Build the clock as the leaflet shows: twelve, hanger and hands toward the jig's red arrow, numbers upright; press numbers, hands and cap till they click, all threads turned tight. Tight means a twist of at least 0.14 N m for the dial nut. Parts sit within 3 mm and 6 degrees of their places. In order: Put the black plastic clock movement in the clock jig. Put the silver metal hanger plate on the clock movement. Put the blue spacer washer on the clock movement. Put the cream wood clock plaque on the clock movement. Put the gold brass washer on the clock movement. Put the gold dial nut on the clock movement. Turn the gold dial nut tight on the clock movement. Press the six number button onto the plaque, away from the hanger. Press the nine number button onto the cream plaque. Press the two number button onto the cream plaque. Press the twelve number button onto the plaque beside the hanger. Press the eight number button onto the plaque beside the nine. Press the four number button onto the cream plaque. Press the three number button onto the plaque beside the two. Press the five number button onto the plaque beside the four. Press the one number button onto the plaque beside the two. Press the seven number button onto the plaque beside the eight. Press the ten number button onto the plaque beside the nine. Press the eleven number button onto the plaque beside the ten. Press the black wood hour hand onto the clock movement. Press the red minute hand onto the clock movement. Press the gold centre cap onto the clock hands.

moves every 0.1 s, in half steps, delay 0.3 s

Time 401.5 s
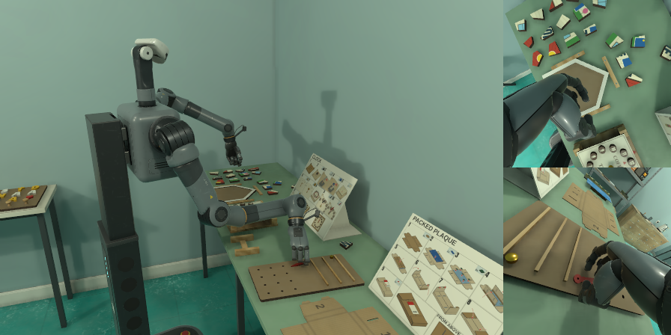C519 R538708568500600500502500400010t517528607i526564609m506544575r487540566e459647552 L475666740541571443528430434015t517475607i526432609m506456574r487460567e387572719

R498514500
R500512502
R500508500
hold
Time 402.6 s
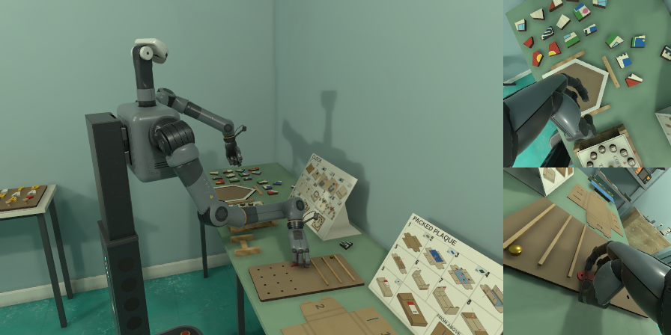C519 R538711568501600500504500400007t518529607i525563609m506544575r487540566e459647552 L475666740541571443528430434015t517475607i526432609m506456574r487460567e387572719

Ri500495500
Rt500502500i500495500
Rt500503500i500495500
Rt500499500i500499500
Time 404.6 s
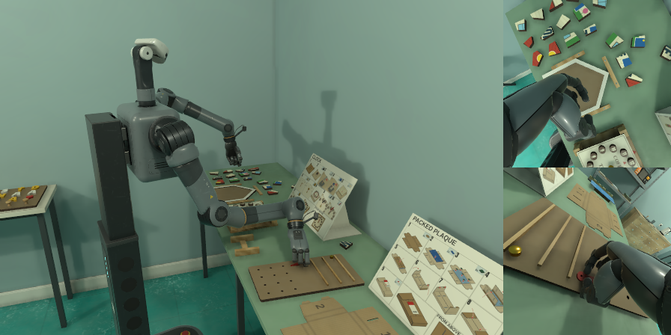C519 R538711568501600500504500400000t517533607i525555609m506544566r487542559e459647552 L475666740541571443528430434015t517475607i526432609m506456574r487460567e387572719

R489466522500484500500
R481470539500466500500
R471476556498448502500e476508473
R465476571498438500500e476506469
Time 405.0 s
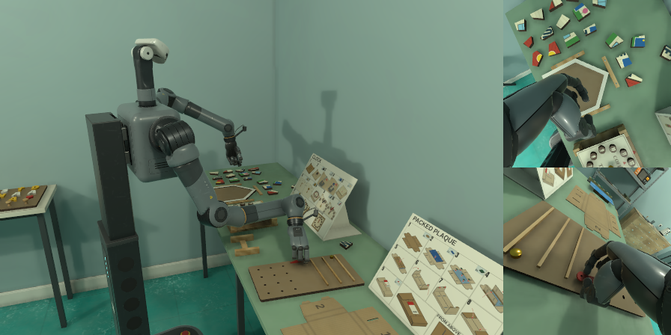C519 R538706570500600500506500400000t517534608i525555610m506545564r486543557e457648551 L475666740541571443528430434015t517475607i526432609m506456574r487460567e387572719

R462478578500434500500e478506469
R462478578500434502500
R463478580500434502500
R464478578502434500500
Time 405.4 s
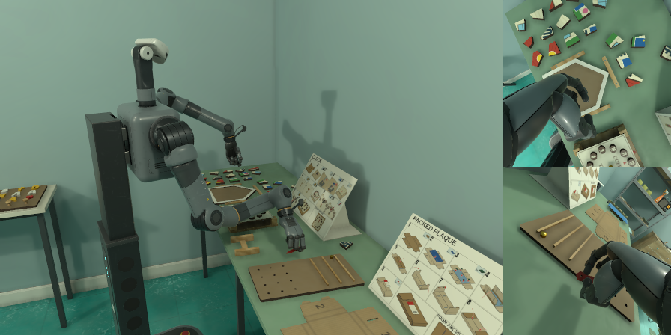C519 R531700583500600499545499411000t517534608i525555610m506545563r486543556e452649545 L475666740541571443528430434015t517475607i526432609m506456574r487460567e387572719

R462478578502434500500
R462478578500434500500e511494476
R462478578500434500500e517492479
R464480578500434502500e520490483
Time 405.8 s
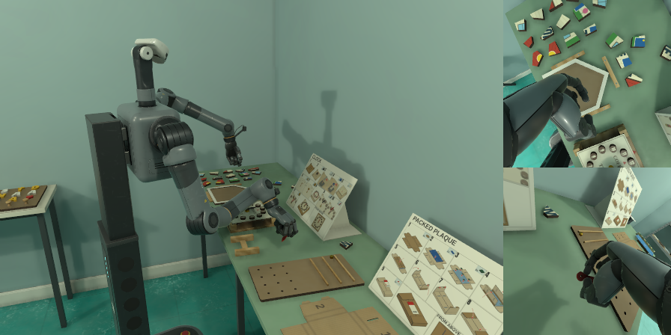C519 R523695600500600499583500444000t517534608i525555610m506545563r486543556e450650540 L475666740541571443528430434015t517475607i526432609m506456574r487460567e387572719

R465484580502434502500
R465490580502434502500
R463494580502432502500
R462496578500432500500
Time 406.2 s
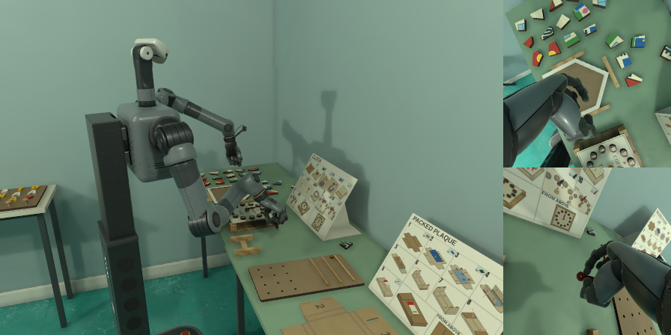C519 R515691617500600499600500491000t517534608i525555610m506545563r486543556e454648536 L475666740541571443528430434015t517475607i526432609m506456574r487460567e387572719

R464498578502434500500e542486508
R465500580502434502500e546482514
R465500580500434502500
R465498580500434502500
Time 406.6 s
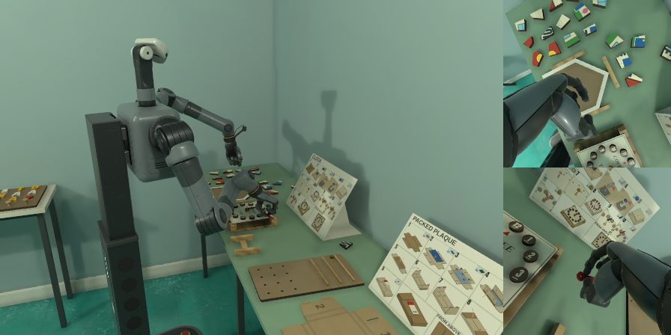C519 R506690635501600499591500541000t517534608i525555610m506545563r486543556e461645537 L475666740541571443528430434015t517475607i526432609m506456574r487460567e387572719

R465500580502434502500
R465498580502434502500
R466498577502436502500
R468498575502438502500
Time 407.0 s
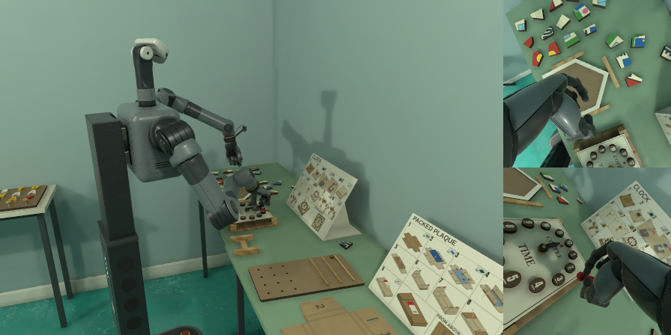C519 R498690652500600499560501580000t517534608i525555610m506545563r486543556e471641544 L475666740541571443528430434015t517475607i526432609m506456574r487460567e387572719

R476502558502450502500
R485508540500466502500t503509496i499490493
R491518523500482502500
R497522510
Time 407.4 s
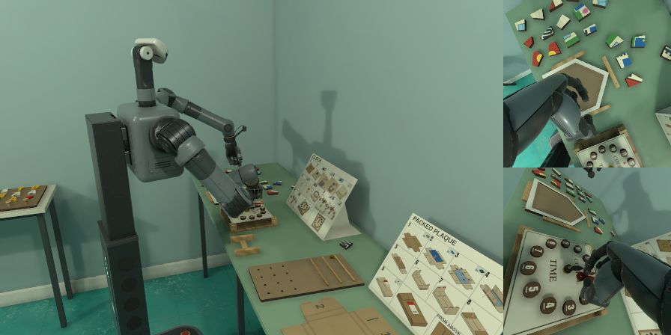C519 R490690668501600500517500599000t517534608i525555610m506545563r486543556e481634556 L475666740541571443528430434015t517475607i526432609m506456574r487460567e387572719

R498516502
hold
hold
hold
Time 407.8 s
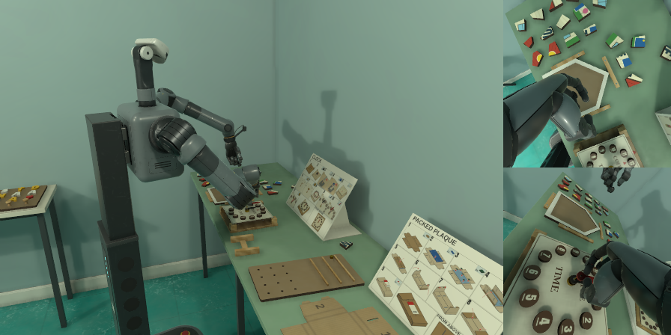C519 R488694672500600499505501600000t517534608i525555610m506545563r486543556e481633560 L475666740541571443528430434015t517475607i526432609m506456574r487460567e387572719

R502502498
R500504498
R498504498502498500500
R498504500
R502506502500500500500
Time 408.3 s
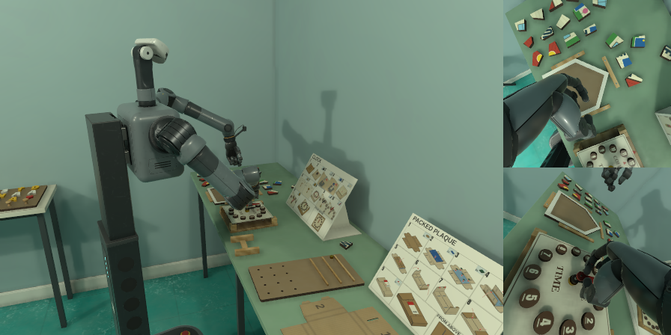C519 R488695672500600500506500600000t517534608i525555610m506545563r486543556e481633559 L475666740541571443528430434015t517475607i526432609m506456574r487460567e387572719

hold
R500504500
hold
R502504500
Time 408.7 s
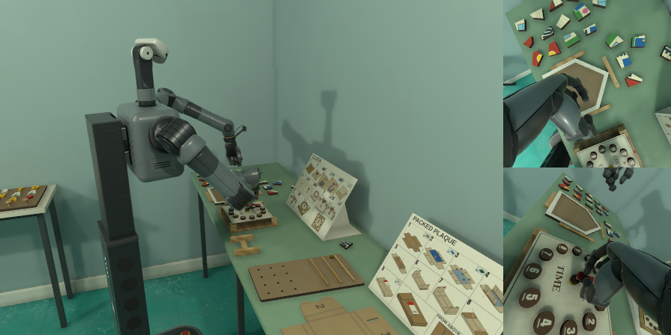C519 R488696672500600500505500600000t517534608i525555610m506545563r486543556e481634560 L475666740541571443528430434015t517475607i526432609m506456574r487460567e387572719

hold
R500500500
hold
hold
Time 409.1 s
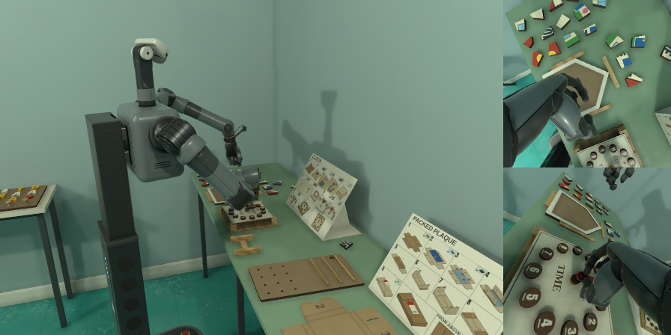C519 R488696672500600500505500600000t517534608i525555610m506545563r486543556e480634560 L475666740541571443528430434015t517475607i526432609m506456574r487460567e387572719

hold
R500502500
R500504500
R500506500
R500508500
R500506500
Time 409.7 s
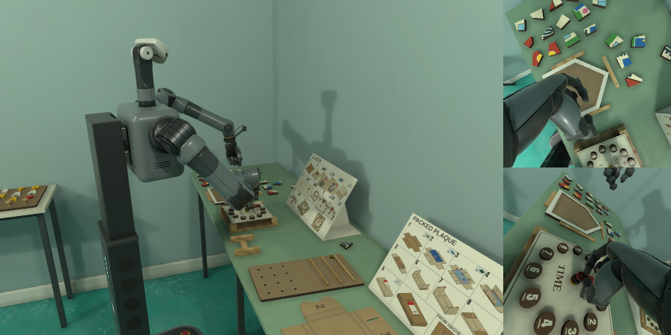C519 R488697672500600500505500600000t517534608i525555610m506545563r486543556e480634560 L475666740541571443528430434015t517475607i526432609m506456574r487460567e387572719

hold
hold
Rt502507497i499492494
Rt501502499i500497498
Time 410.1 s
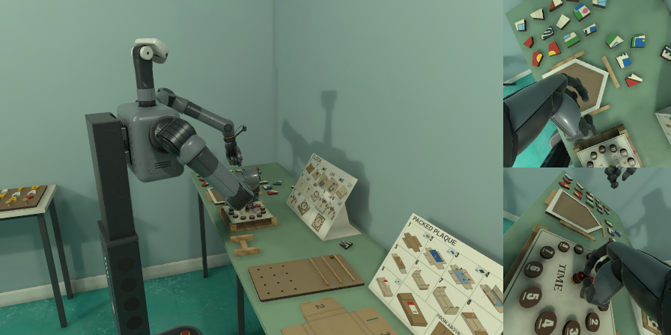C519 R488698672500600500505500600000t517534608i525555610m506545563r486543556e480634560 L475666740541571443528430434015t517475607i526432609m506456574r487460567e387572719

Rt500499500i500501500
Rt500498500i500502500
Rt500498500i500503500
Rt500496500i500506500m500500502r500499502
Rt500494500i501509500m500500506r500499505
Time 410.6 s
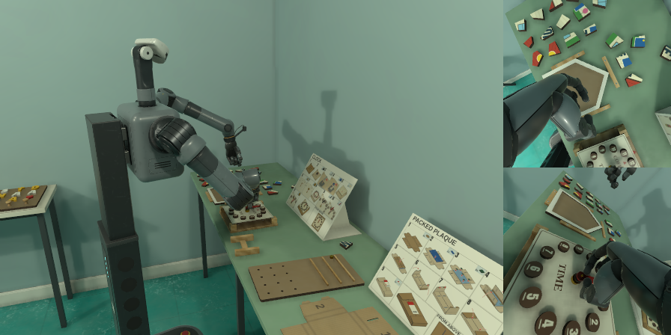C519 R488698672500600500505500600001t517533608i525555609m506545563r486543556e480634560 L475666740541571443528430434015t517475607i526432609m506456574r487460567e387572719

Rt500496500m500498507r500499505
Rt500499500m500499507r500499505
Rm500500506r500499505
Rr500499504
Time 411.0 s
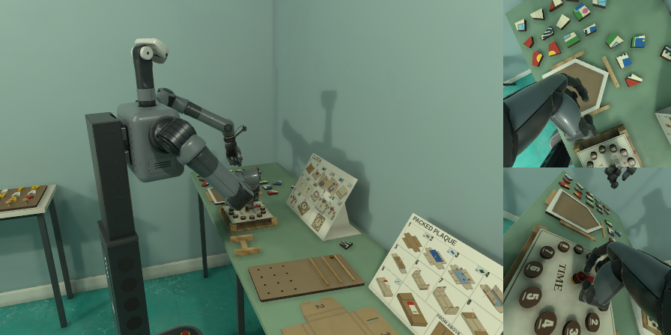C519 R488698672500600500505500600010t517527608i525564609m506544568r487542560e480634560 L475666740541571443528430434015t517475607i526432609m506456574r487460567e387572719

Ri500500499r500499503
Rm500500501r500499502
R504500501
R510502503
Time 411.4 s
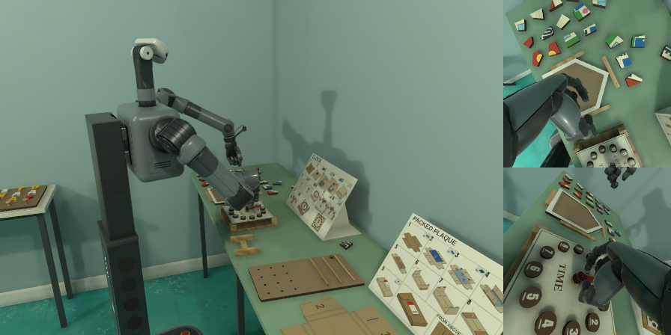C519 R488698672500600500505500600010t517528608i526565609m506544574r487540566e480634560 L475666740541571443528430434015t517475607i526432609m506456574r487460567e387572719

R517500504500498500500
R521500505500496500500
R525500507
R523502507500498500500
R517504506500498500500
